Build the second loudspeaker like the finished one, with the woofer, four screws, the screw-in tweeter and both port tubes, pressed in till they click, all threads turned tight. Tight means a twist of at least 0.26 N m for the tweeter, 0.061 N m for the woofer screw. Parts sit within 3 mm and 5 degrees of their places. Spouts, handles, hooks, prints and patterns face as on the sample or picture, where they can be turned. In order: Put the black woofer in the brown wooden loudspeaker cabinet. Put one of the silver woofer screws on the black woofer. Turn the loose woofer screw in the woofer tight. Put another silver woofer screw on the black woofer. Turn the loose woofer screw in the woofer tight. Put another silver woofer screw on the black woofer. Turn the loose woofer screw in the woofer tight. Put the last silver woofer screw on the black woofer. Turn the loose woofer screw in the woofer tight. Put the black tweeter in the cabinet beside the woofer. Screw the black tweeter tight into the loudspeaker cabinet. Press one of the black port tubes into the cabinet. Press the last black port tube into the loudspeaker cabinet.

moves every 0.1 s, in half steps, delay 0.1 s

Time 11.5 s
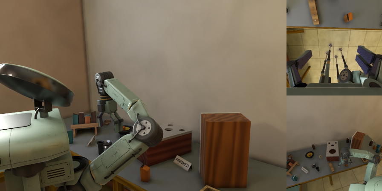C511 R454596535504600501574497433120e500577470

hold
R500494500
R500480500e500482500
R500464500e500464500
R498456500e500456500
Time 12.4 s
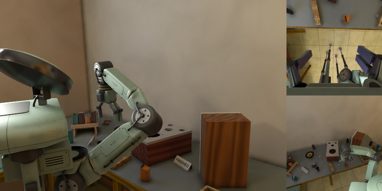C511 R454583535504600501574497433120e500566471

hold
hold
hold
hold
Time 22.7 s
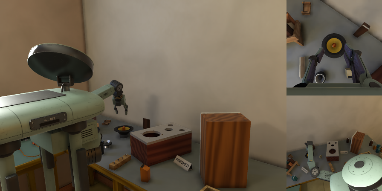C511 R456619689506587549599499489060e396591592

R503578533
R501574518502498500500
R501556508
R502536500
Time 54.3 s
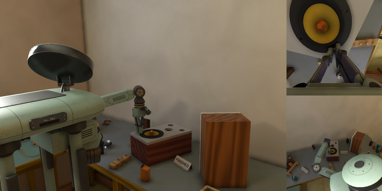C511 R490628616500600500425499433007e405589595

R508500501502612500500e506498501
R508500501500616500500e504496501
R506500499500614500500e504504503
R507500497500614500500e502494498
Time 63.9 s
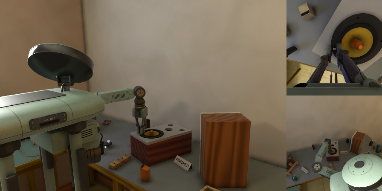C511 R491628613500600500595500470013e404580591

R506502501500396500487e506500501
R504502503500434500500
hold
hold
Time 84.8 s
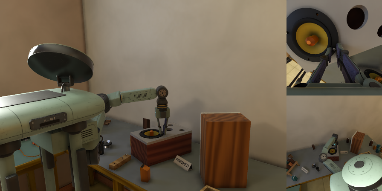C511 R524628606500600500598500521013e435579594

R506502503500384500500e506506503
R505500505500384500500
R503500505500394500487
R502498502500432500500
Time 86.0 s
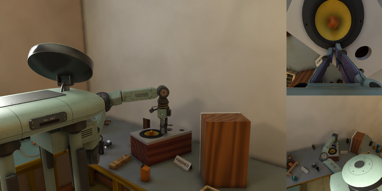C511 R526628606500600500529500596007e437577593

R498502498500548500500e499518508
R496502497500596500500
R494502497500614500500
R494502497500614500500
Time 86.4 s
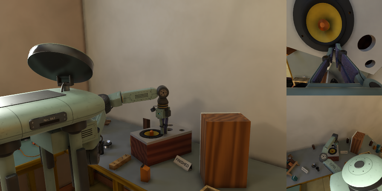C511 R525628606500600500568500573006e437580595

R494502497500616500500
R494502499500616500500
R494502501500614500500
R493502503500614500500
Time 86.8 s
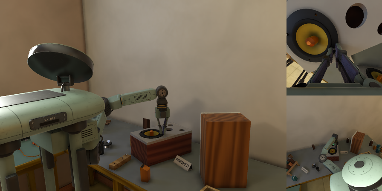C511 R524628605500600500600500496006e436585597

R493502503500616500500
R495502505500618500500e496506501
R495502505500616500500
R497502508500612500500
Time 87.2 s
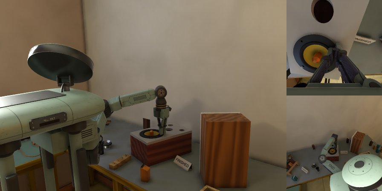C511 R523628606500600500561500421006e435588598

R497502508500614502500e498492498
R499502508502616500500e498490498
R501502508502614500500
R501502506500612502500e504496499
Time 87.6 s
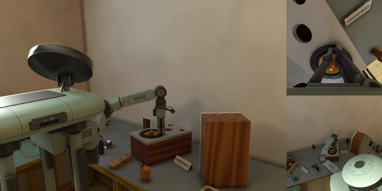C511 R522628607500600500479500402006e435589598

R503502507500612500500
R503502507502614500500
R505502505502616500500e506500499
R506502503500612500500e503484494
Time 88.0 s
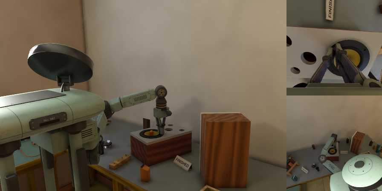C511 R523628608500600500412500452006e436590598

R506502503500614500500
R506502501502614500500
R506502501502616500500e504496499
R506502499500616500500
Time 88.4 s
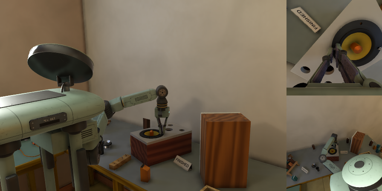C511 R525628608500600500406500535006e438590598

R505502497500614500500
R505502497500606500510
R502502498500566500507
R500502500500524500500
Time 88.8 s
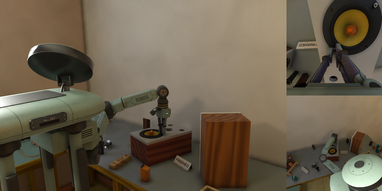C511 R525628608500600500459500591010e439591598

hold
R500498500500492500500
R500498502500452500500
R497500504500410500500e491478494
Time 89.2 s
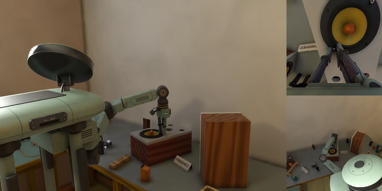C511 R525628608500600500457500590013e439592599

R495500503500390500500
R495498503500386500500
R495500503500384500500
R494500501500386500500
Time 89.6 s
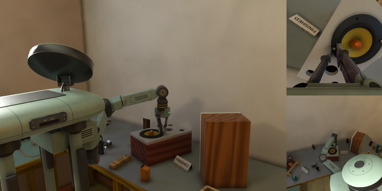C511 R525628609500600500405500531013e438587597

R492500501500384500500
R494500499500386500500
R494500497500388500500
R495500495500386500500
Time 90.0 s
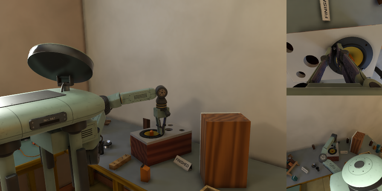C511 R523628609500600500415499447013e435582596

R495500495500384500500e494492497
R499500494500386500500
R499500494500386500500e498504502
R499498494502384500500
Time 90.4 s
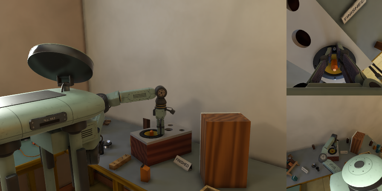C511 R522628607500600500485500401013e434579594

R501500494500386500500e500506502
R503500494500386500500e502506502
R505502495500388500500e504504503
R505500495500384500500e504502501
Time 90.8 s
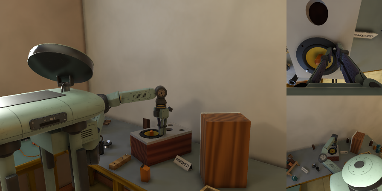C511 R523628606500600500565500424013e434580595

R507500497500386500500e505494497
R506500499500388500500e506504501
R506500499500384500500
R506500501500384500500e506508503
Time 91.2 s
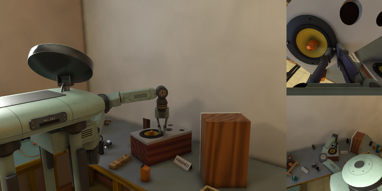C511 R524628605500600500600500500013e435580595

R506498503500384500500
R506502503500386500500e503488494
R505500505500384500500
R503500505500392500487e504502501
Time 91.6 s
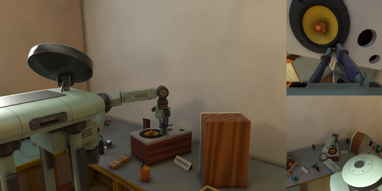C511 R525628606500600500565500576013e436578594

R501498504500432500500
R500502502500476500500
R500500500
hold
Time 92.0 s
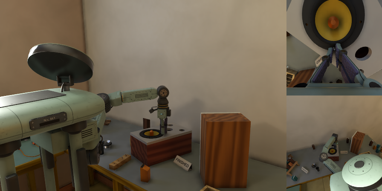C511 R525628606500600500528500596008e437578594

hold
hold
hold
hold
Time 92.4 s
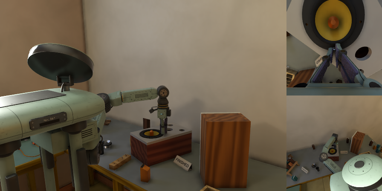C511 R525628606500600500528500596007e437578594

hold
R498500498500550500500
R499500496500598500500
R497500495500612500500
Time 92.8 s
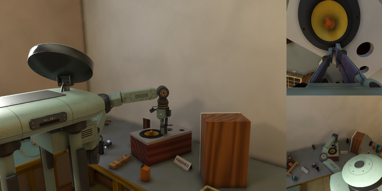C511 R525628606500600500551500586006e437579594

R494500497500614500500e498532512
R494500499500616500500
R494500499500612500500
R494500501500614500500
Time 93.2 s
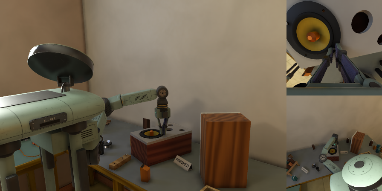C511 R524628605500600500599500516006e437585597

R494500501500614500500
R493500503500614500500e495506503
R495500505500614500500e492500501
R495500505500616500500
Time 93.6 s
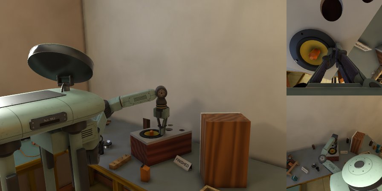C511 R523628606500600500576500435006e436589598

R497500506500614500500e498500500
R497500508500616500500e498490498
R499500508500614500500
R501500508502614500500e504502501
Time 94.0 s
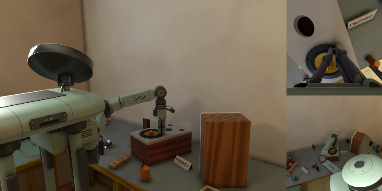C511 R522628607500600500501500400006e435589598

R501500506502616500500e503490496
R503500507500614500500
R503500507500614500500e508504501
R505500505500612500500e505490497
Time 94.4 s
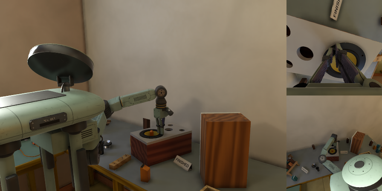C511 R523628608500600500424500435006e436589598

R506500503502616500500
R506500503502614500500
R506500501500612500500e504496499
R506500501500614500500
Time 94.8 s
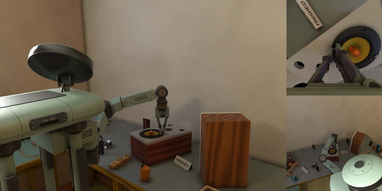C511 R524628608500600500401500516006e437590598

R504500499500614500500
R505500497500614500500
R505500497500604500510
R502500498500568500507
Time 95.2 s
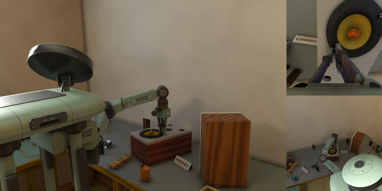C511 R525628608500600500446500584006e439591599

R500500500500526500500
hold
R500500500500492500500
R500500502500452498500
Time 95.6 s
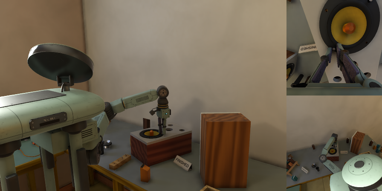C511 R525628608500600500465500593013e439593599

R497500504500408498500e491476494
R495500503500390500500
R495500503500384500500
R495500503500384500500
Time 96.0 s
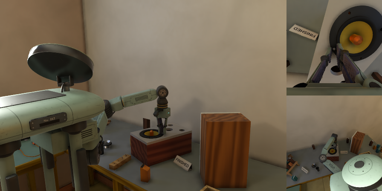C511 R525628608500600500414500551014e438589598

R493500503500386500500
R492500499500386500500
R492500499500386500500
R494498497500386498500
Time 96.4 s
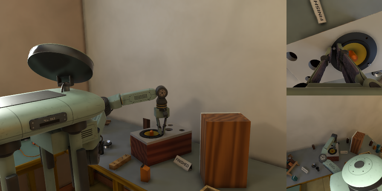C511 R523628609500600500405500468013e436584596

R497498495500386500500
R497500493498384500500e494490497
R497500495500384500500e494498499
R499500496500386500500e496500499
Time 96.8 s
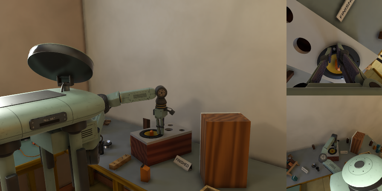C511 R522628608500600500464500407013e434580595

R501500494500388500500e498504502
R501500492500386500500
R501500494500386500500e500504502
R503500494500384500500
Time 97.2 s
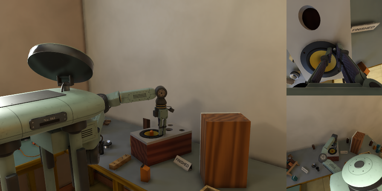C511 R522628606500600500546500411013e434579595

R507502495500386500500e504504501
R507500497500384500500e506500499
R506500499500384500500e504498499
R506498501500388500500e506502501
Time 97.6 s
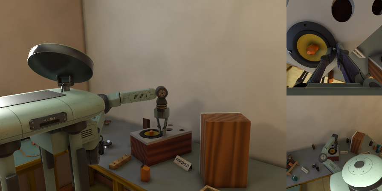C511 R524628606500600500598500479014e435580595

R506500501500388500500
R506500501500384500500e506506501
R506498503500386500500
R505502505500384500500e503490494
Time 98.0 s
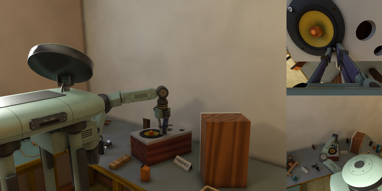C511 R525628606500600500580500560014e436580595

R503500505502394500487
R502500502500436500500
R500498500500478500500
R500500502
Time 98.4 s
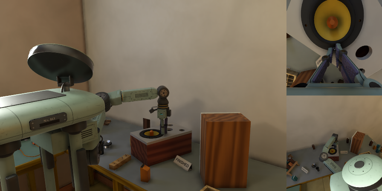C511 R525628606500600500530500595008e437577593

hold
hold
hold
hold
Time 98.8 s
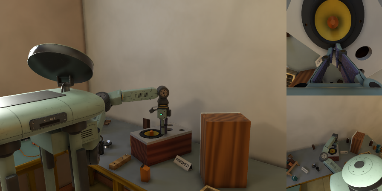C511 R526628606500600500530500595007e437576593

hold
hold
R498500498500548500500
R497500495500596500500
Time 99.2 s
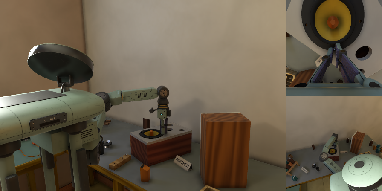C511 R525628606500600500534500594007e437576593

R496500497500612500500
R494500497500614500500
R494500499500614500500
R494500499500612500500
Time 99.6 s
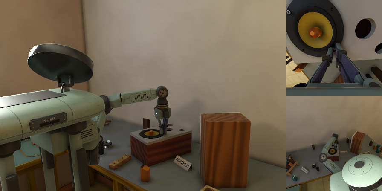C511 R524628605500600500593500536007e436582595

R494500501500612500500
R494500501500616500500e500532512
R493500503500614500500
R493500503500614500500
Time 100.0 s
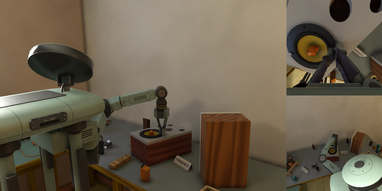C511 R523628606500600500589500454006e436587598

R495500505500614502500e496494497
R495500505500614502500
R497500508500616500500
R499500508500616500500e498494498
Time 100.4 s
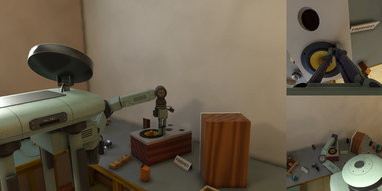C511 R523628607500600500523500403006e435589598

R499500508500616500500e500490498
R501500506502612500500
R503500507502614500500e504494499
R503500507500614500500
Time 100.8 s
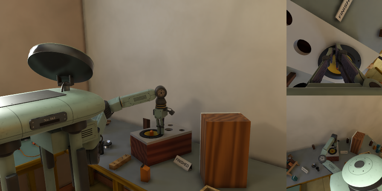C511 R523628608500600500441500419006e436590598

R505500505500616500500
R505500505502616500500e506498499
R506500503502612500500e503486494
R506500503500614500500
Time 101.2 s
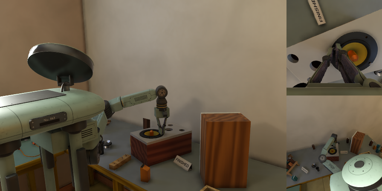C511 R524628608500600500400500493006e437590598

R506500501500614500500e508508501
R506500499500614500500e503488496
R504500499502614498500
R505500497500606498510
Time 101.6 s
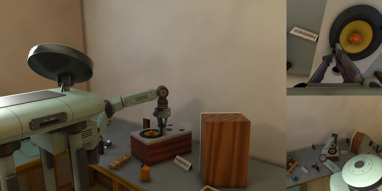C511 R525628608500600500430500571006e438589598

R502500498500566500507
R502500500500522500500
hold
R500500500500492500500
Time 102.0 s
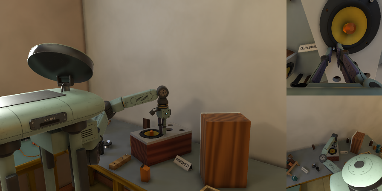C511 R525628608500600500464500593014e439591598

R498500502500452500500
R497500504500412500500
R497500506500392500500
R495500503500390500500
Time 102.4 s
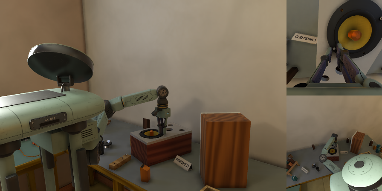C511 R525628608500600500427500569013e438589598

R493500503500388500500
R494500501500388500500
R494500501500388500500e490470490
R494500499500386500500
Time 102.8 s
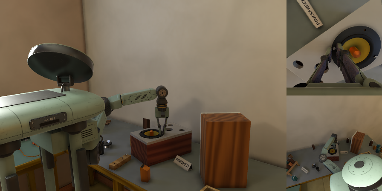C511 R524628609500600500400500491013e436585597

R494500497500390500500
R495500495500390500500e492498499
R495500495500388500500
R497500495500388500500e494502501
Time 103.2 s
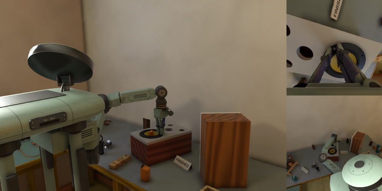C511 R523628608500600500440500420013e435580595

R499500494500388500500e498504502
R501502494500388500500e498500500
R501500494500388500500e500502500
R501500494500388500500
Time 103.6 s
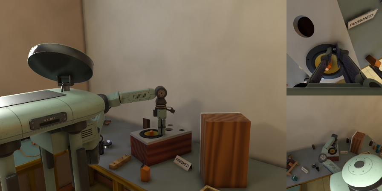C511 R522628607500600500521500402013e434580595

R503500494500390500500e502500500
R505500495500390500500e504504503
R507500497500392500500e504502501
R504500499500388500500e504502501
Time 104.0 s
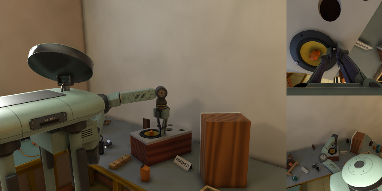C511 R523628606500600500587500450013e434580595

R506500499500390500500
R506500499500388500500e506500499
R506500501500390500500e506504501
R506502503500388500500e506508503
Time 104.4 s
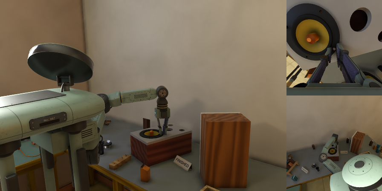C511 R524628605500600500595500531013e435579595

R505500505500386500500e506504501
R503500505500396500487
R502500502500436500500
R502500500500476500500
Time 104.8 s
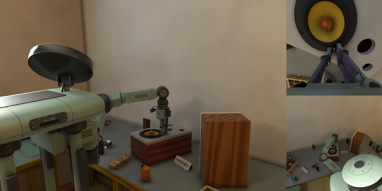C511 R525628606500600500547500588012e437579594

R500500500500496500500
hold
hold
hold
